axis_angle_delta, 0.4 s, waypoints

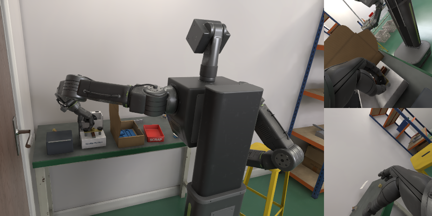R 289 -261 89, 96 28 5, 28 -96 4, 81, tips 13 -10 103, 18 89 104, 3 90 105, -11 90 102, -24 88 86. L 483 407 100, 0 0 -100, 24 97 0, 19, tips 12 -22 105, 20 -55 105, 5 -54 104, -8 -34 56, -18 -33 50. Base. Camera -693 540 653, 85 -41 -34, -40 -91 8

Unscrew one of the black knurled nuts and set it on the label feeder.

right position: 0.0 0.0 0.0; rotation: -0.53 -0.84 -0.08 0.1; index: 0.0 0.0 0.0; ring: 0.0 0.0 0.0
left position: -0.1 0.0 -0.2; rotation: 0.01 0.02 1.00 40.6; gripper: 0.1; thumb: 0.4 -3.0 -1.2; index: -0.2 1.3 -0.4; middle: -0.1 1.1 -0.4; ring: 0.0 0.0 -0.3; little: 0.1 0.0 -0.3
